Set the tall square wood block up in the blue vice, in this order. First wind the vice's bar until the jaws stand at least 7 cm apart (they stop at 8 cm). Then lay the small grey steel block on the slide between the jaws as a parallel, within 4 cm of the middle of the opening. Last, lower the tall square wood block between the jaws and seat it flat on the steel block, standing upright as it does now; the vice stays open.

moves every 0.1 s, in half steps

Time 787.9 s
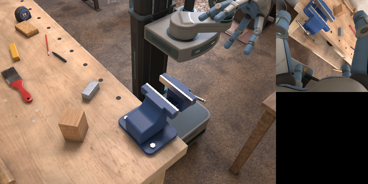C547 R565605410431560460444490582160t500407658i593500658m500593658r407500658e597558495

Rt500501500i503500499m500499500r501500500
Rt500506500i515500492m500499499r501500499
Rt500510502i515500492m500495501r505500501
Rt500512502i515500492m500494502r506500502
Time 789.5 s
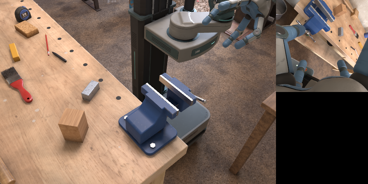C547 R565606410431560460444490582113t500440658i626500636m500572660r428500660e597558495

R497546504514500506500m500495499r505500499
R498570505522502507500m500495499r505500499
R498586508525502509500m500495499r505500499
R498598508530500509500m500495499r505500499
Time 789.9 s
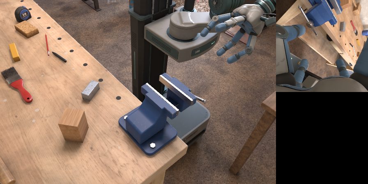C547 R564622412427561471446473579106t500440658i626500636m500566659r434500659e601559488

R498602508532500510500m500495499r505500499
R498604508532502510500m500495499r505500499
R498604508531502511500
R498602510530500509500
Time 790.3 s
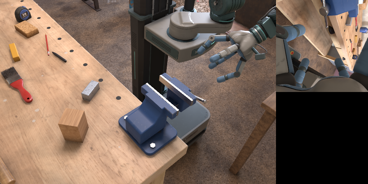C547 R563644414421560486450451571101t500440658i626500636m500561658r439500658e608564473

R498596508529500507500
R498580508524500507500
R498562505519500506500
R499542503513500502500
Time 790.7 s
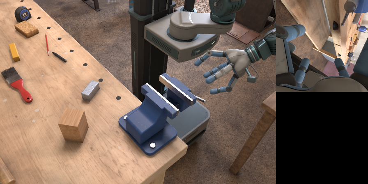C547 R563660416418557496453437562101t500440658i626500636m500560658r440500658e614572460

R501526502507500501500
R500512500504500500500
hold
hold
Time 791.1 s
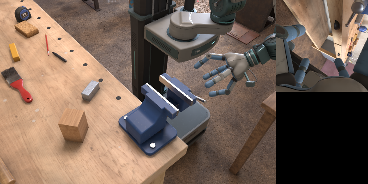C547 R563662416418557498453435560101t500440658i626500636m500560658r440500658e615574457

R497498499
R482500487
R464500474
R454502465
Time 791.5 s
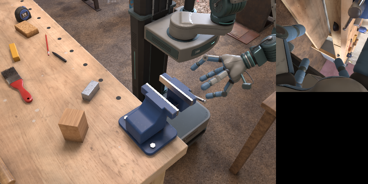C547 R558662412418557498453435560101t500440658i626500636m500560658r440500658e613574454

R459504465
R479518464
R499538464
R509570475
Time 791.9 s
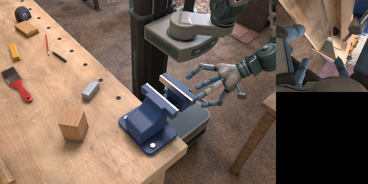C547 R554667405418557498454436561101t500440658i627500635m500560658r440500658e610578446

R506594490
R489604517i497500503
R469592544
R450560572
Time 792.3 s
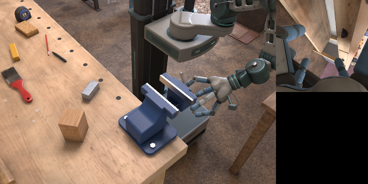C547 R551686410417556496454436561101t500440658i630500632m500560658r440500658e613589438

R439526585i496500504e466496516
R438482587i496500504e458462536
R445446579
R461414555499506498500i496500504
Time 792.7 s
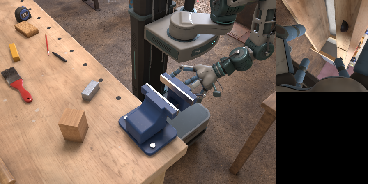C547 R540681425418557496452434558101t500440658i628500634m500560658r440500658e606583444

R482396526i496500504
R510394488i498500502
R534408457i501500499
R554440431
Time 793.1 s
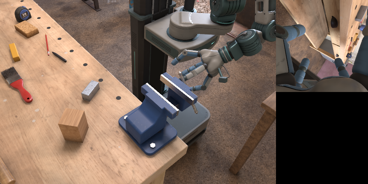C547 R543662421418558499453435560101t500440658i613500647m500560658r440500658e603570457

R565476418i509500492
R566520415i513500490
R561560422i513500490
R541590449i513500489
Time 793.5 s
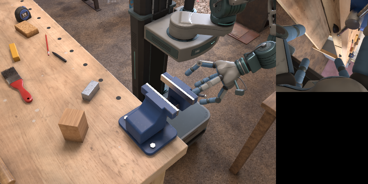C547 R554667407418557498455438564101t500440658i620500641m500560658r440500658e610577448

R522608477i512500489
R491602516i506500494
R469588548
R448556573i499500501
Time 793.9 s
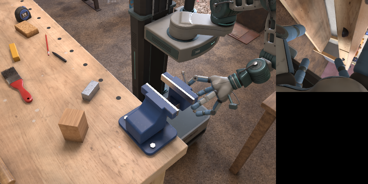C547 R552686411417556496454436562101t500440658i630500632m500560658r440500658e613589439

R440522587i496500504
R438478587i496500504
R446442577
R464412551
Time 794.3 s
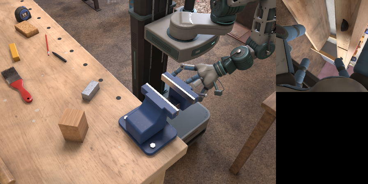C547 R541680426418557496452434558101t500440658i627500634m500560658r440500658e607583444

R484396525i496500504
R511396487i497500502
R535410454
R555442428i506500495
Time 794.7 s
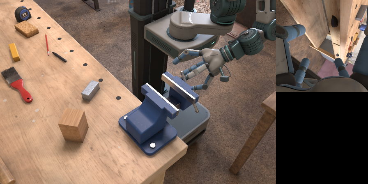C547 R545661422418558499453435560101t500440658i611500647m500560658r440500658e604569457

R564478416
R566524415i513500490
R559564423
R539592450i513500489
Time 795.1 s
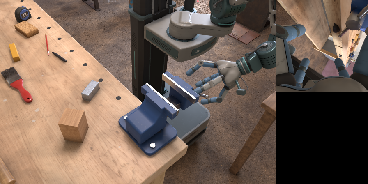C547 R556668407418557498455438564101t500440658i621500640m500560658r440500658e611577448

R518608479
R489602522i504500497
R466588552i504500497
R447552576i502500498e479516507
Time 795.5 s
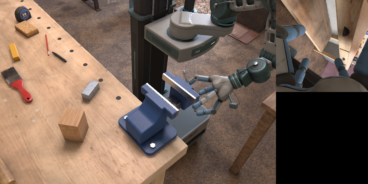C547 R553686412417556496454436562101t500440658i633500629m500560658r440500658e614589439

R440516587i496500504e467488520
R438474587i496500504e458456536
R446438574e457430552
R465410550i496500504
